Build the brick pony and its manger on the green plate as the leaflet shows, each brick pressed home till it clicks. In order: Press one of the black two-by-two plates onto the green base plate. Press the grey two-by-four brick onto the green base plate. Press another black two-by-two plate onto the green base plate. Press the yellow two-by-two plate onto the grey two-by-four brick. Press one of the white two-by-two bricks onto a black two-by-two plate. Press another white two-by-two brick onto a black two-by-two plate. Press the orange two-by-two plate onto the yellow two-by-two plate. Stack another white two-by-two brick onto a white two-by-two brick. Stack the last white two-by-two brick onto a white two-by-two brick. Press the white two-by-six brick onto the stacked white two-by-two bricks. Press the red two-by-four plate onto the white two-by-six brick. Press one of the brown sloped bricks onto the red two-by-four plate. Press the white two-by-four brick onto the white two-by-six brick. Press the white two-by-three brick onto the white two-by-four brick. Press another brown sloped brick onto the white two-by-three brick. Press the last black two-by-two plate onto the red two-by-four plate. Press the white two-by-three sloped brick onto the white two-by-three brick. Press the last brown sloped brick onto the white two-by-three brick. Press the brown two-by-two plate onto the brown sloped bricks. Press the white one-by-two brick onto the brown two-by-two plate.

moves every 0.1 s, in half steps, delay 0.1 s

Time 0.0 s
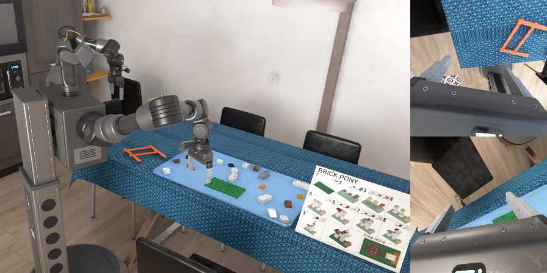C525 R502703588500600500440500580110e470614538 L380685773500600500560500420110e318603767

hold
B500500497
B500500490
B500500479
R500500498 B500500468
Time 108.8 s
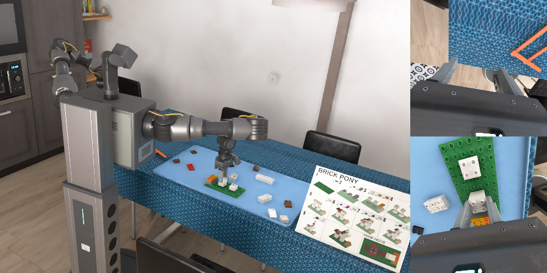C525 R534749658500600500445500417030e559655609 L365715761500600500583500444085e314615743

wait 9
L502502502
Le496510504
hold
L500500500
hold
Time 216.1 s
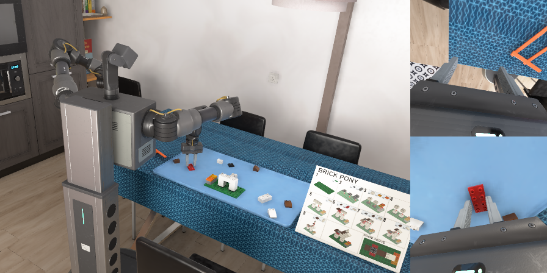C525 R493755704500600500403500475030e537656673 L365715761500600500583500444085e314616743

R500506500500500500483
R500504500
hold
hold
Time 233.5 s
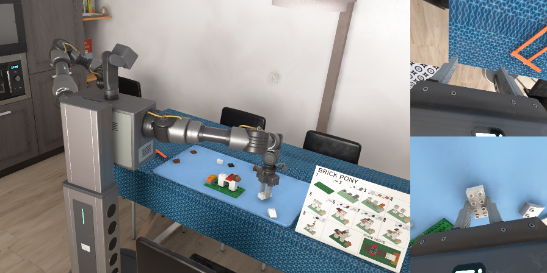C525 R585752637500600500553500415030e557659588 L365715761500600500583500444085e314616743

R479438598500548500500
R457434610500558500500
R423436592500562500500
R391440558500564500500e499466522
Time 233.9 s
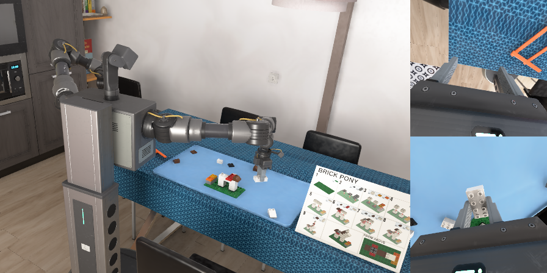C525 R579740657500600500519500402030e559655601 L365715761500600500583500444085e314616743

R373448518500566500500e496468496
R366456491500566502500e496474483
R369470481500562502500e498484486
R377486482500558504500e498488502
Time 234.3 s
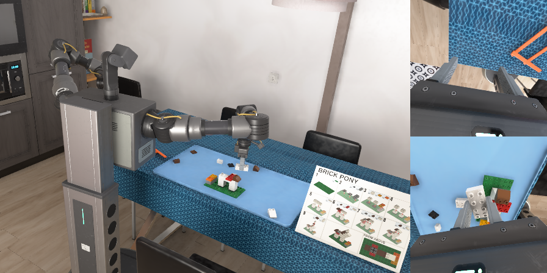C525 R554729660501600500474501403030e558649602 L365715761500600500583500444085e314616743

R400506491500548504500
R424522499500536502500
R455540505500522502500
R477548503500512502500
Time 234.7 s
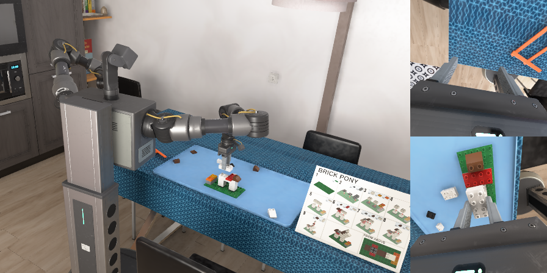C525 R535731658501600500447500415030e558647605 L365715761500600500583500444085e314616743

R492534501
hold
hold
hold
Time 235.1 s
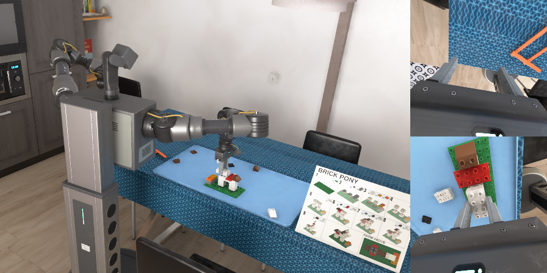C525 R534737659500600500444500417030e559649608 L365715761500600500583500444085e314616743

R500500500
R502502498
R502504496
R502504496
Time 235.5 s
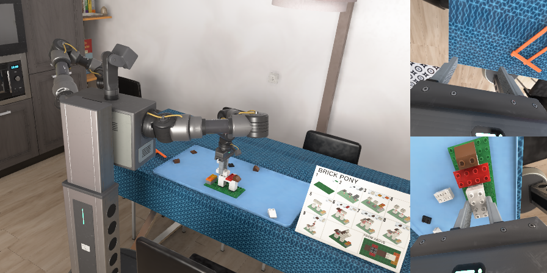C525 R534737659500600500444500417030e559649607 L365716761500600500583500444085e314616743

R502504500
R500504500
R500504500
R500504500
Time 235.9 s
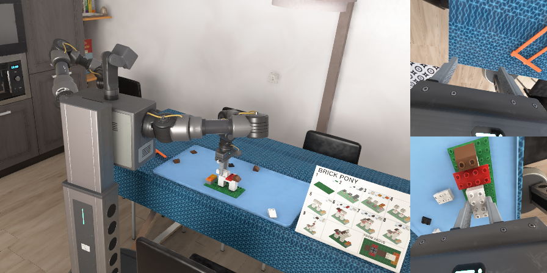C525 R534738658500600500444500417030e559650607 L365715761500600500583500444085e314616743

R500504500
R500508500
R500518500
R500522500
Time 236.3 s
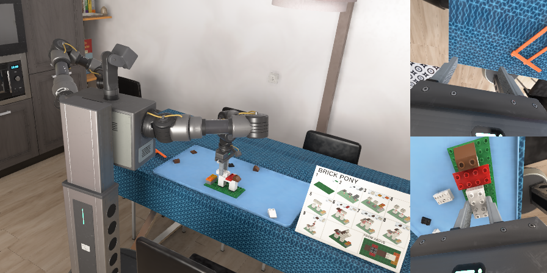C525 R534738658500600500444500417030e559650607 L365715761500600500583500444085e314616743

hold
R500514500
R500506500
R500504500
R500502500
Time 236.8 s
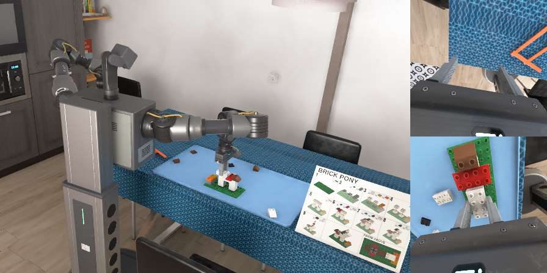C525 R534739658501600500444500417030e559651608 L365716761500600500583500444085e314616743

hold
hold
R500502500500500500514
hold
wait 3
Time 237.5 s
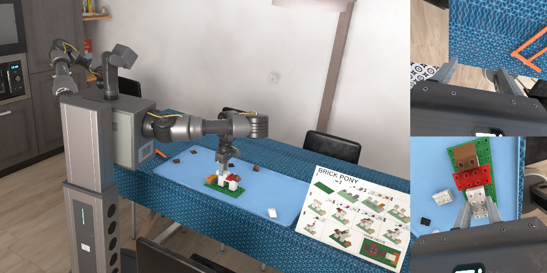C525 R534739658500600500444500417030e559651608 L365715761500600500583500444085e314616743

hold
R500494498
R498482498
R500464502500504500500
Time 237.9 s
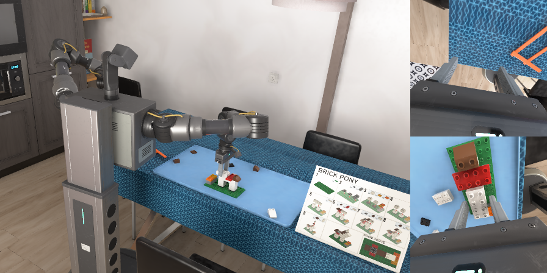C525 R534739658500600500444500417044e559651608 L365715761500600500583500444085e314616743

R503448506500510500500
R511448513500526500500e498472496
R518462520500542500500e497472506
R525480529500560500500e496472520
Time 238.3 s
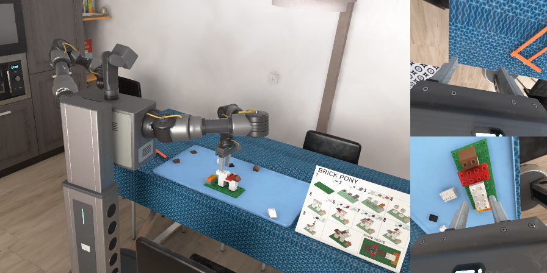C525 R535730659500600500437500422044e558647606 L365715761500600500583500444085e314616743

R530494536500574500500e497478526
R532508540500580500500e498488534
R533524542500584500500
R534544540500584500500
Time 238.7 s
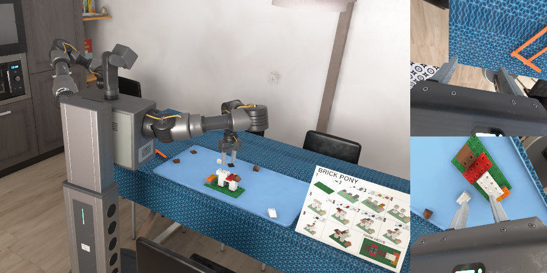C525 R540728666500600500408500461044e558643611 L365715761500600500583500444085e314616743

R534564540500584500500
R532576536500580500500
R529574531502570498500
R521562525502552498500
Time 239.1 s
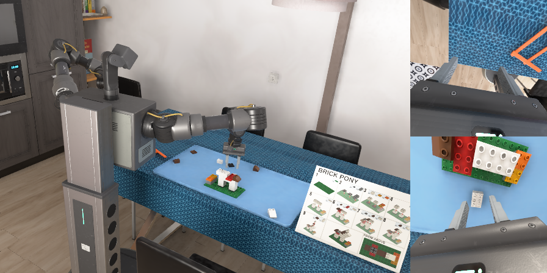C525 R547740675499600499402500518044e558647620 L365715761500600500583500444085e314616743

R514542516502536498500
R507522509500520500500
hold
R500502502
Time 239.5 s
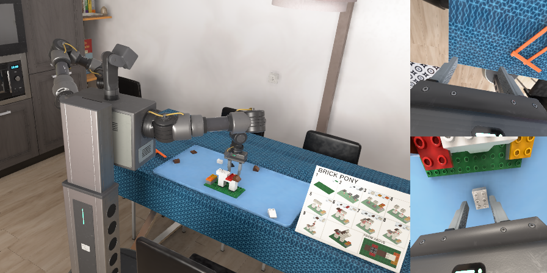C525 R550749678500600500411500546044e558652625 L365715761500600500583500444085e314616743

hold
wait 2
R500502502
R498506504
R498514504500502500500
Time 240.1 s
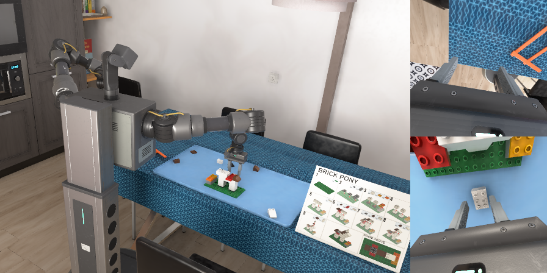C525 R550750679500600500411500546044e558653625 L365715761500600500583500444085e314616743

R500520504
R500524504
R500522502
R498520500
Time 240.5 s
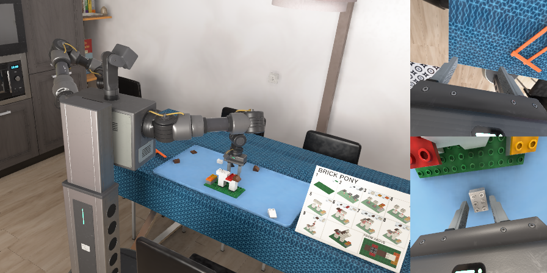C525 R550754680500600499412500547044e558655627 L365715761500600500583500444085e314616743

R500512500e500518500
R500508500502500500476
hold
hold
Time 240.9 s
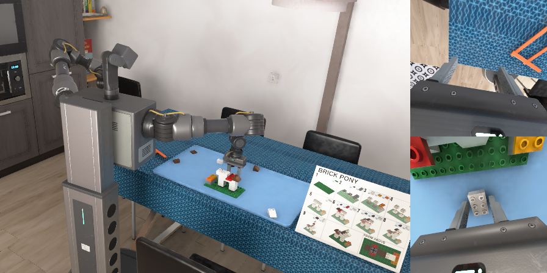C525 R550757680500600500412500547035e558658627 L365715761500600500583500444085e314616743

hold
R500496500
R498488500
R496474498500496500500
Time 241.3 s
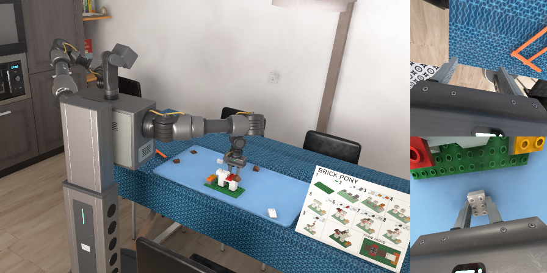C525 R550756680500600500412500547030e558658627 L365716761500600500583500444085e314616743

R491448493498484500500
R485424488498470500500
R476406481500452500500
R467402472500438500500e496446467
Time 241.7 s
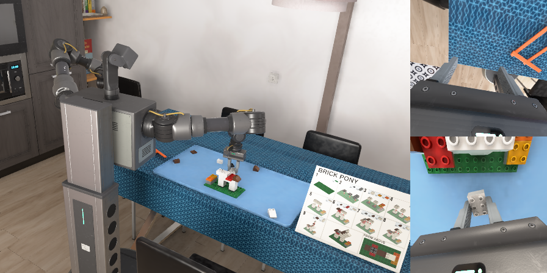C525 R548745678500600500406500533030e558653624 L365716761500600500583500444085e314616743

R463414468500428500500e493442469
R459434467498424500500
R459464467498422500500
R459486467498420500500
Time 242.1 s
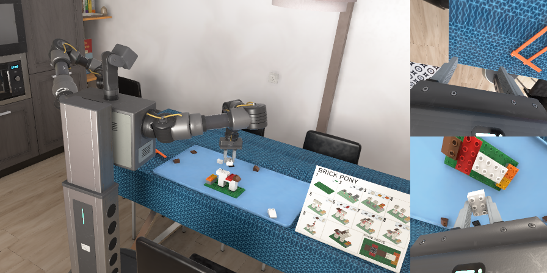C525 R540729672501600501401501483030e558643617 L365715761500600500583500444085e314616743

R459496467498420502500
R461500467500424502500
R465508470500432502500e499500488
R470516476500444500500
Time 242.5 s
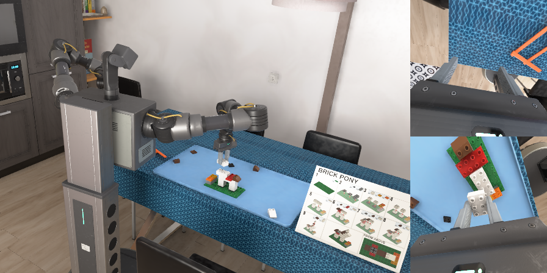C525 R533728665500600500425500434030e558644613 L365715761500600500583500444085e314616743

R480520486500462500500
R489520491500476500500
R494514495
hold
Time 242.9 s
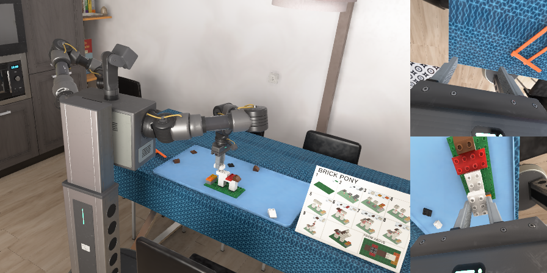C525 R529732662500600500444500417030e558645613 L365716761500600500583500444085e314616743

hold
R500498500
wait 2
R502502498
R502504498
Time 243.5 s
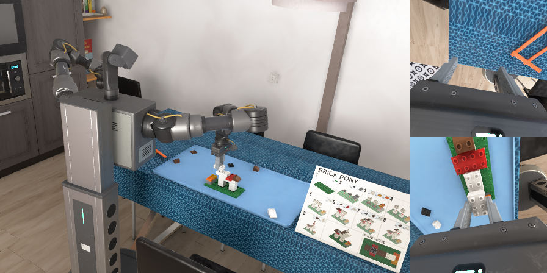C525 R529732662500600500444500417030e558645613 L365715761500600500583500444085e314616743

R502506500
hold
R500504500
hold
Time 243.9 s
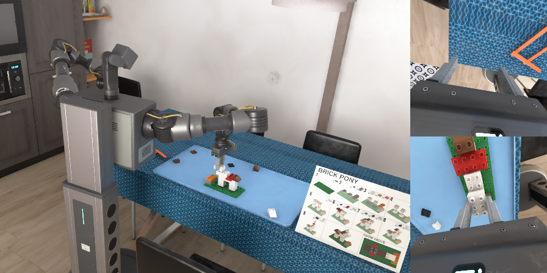C525 R529733662500600500444500417030e558645612 L365715761500600500583500444085e314616743

R500504498
R500506500
R500512500
R500516500
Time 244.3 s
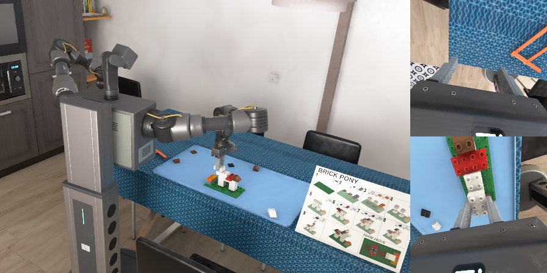C525 R529734662500600500444500417030e558646613 L365715761500600500583500444085e314616743

R500516500
hold
R500508500
R500504500
R500502500
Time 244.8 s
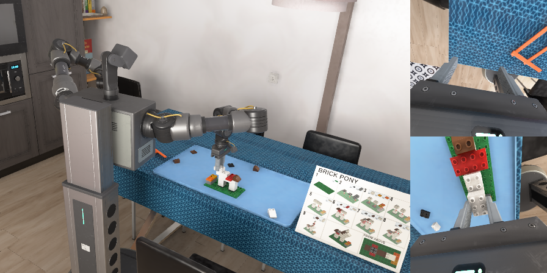C525 R529734662501600500444500417030e558646613 L365716761500600500583500444085e314616743

hold
hold
R500502500500498500514
hold
hold
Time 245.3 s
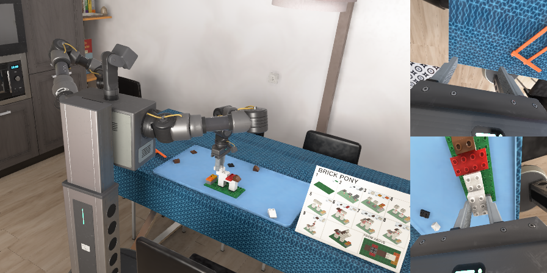C525 R529734662500600500444500417030e558646613 L365715761500600500583500444085e314616743

hold
hold
hold
R500494500
R500482500
